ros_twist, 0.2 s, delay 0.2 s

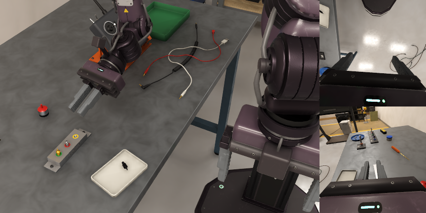R 360 -495 981, 92 -16 -35, -17 -99 0, 20. L 520 -40 1143, 0 0 -100, 0 100 0, 110. Camera 847 -52 1566, -67 -31 -68, -42 91 0

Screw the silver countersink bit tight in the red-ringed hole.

right_twist: {linear: {x: -0.001, y: -0.002, z: -0.001}, angular: {x: 0.00, y: 0.00, z: 0.00}}
right_gripper: {position: 0.020}
left_twist: {linear: {x: 0.000, y: -0.002, z: 0.000}, angular: {x: 0.00, y: 0.00, z: 0.00}}
left_gripper: {position: 0.110}
